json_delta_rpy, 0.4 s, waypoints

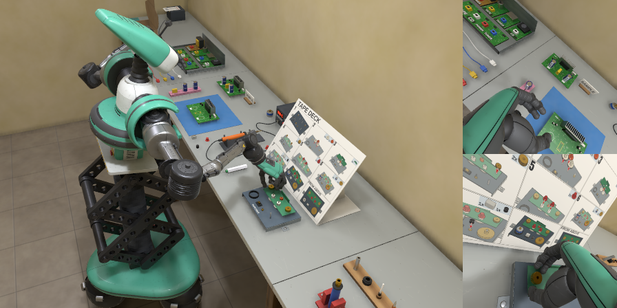R 436 -384 50, -2 0 -100, 87 -49 -2, 30, tips 15 24 124, 23 70 125, 6 68 125, -10 41 61, -22 39 55. L 364 424 199, 33 -72 -61, -53 -67 51, 32, tips 15 -24 124, 24 -70 125, 6 -70 125, -10 -40 66, -21 -39 60. Base. Camera -210 -1427 1096, 34 73 -60, 91 -41 2

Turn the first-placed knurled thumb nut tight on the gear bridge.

{"right": {"position": {"x": -0.4, "y": -1.1, "z": -2.4}, "rotation": {"roll": 0.5, "pitch": -0.5, "yaw": 44.1}, "grip": 0.30, "thumb": {"thumb_x": -0.2, "thumb_y": 0.6, "thumb_z": 0.0}, "index": {"index_x": -0.3, "index_y": -1.0, "index_z": -0.1}, "middle": {"middle_x": 0.0, "middle_y": 0.3, "middle_z": -0.2}, "ring": {"ring_x": 0.1, "ring_y": 0.4, "ring_z": 4.6}, "little": {"little_x": 1.2, "little_y": -1.6, "little_z": 2.4}}, "left": {"position": {"x": 0.4, "y": 0.1, "z": -0.3}, "thumb": {"thumb_x": 0.2, "thumb_y": 0.6, "thumb_z": 0.0}, "index": {"index_x": 0.0, "index_y": -0.3, "index_z": 0.0}, "middle": {"middle_x": 0.0, "middle_y": 0.8, "middle_z": 0.0}, "ring": {"ring_x": -0.1, "ring_y": -0.1, "ring_z": -0.6}, "little": {"little_x": -0.5, "little_y": 0.1, "little_z": -0.5}}}
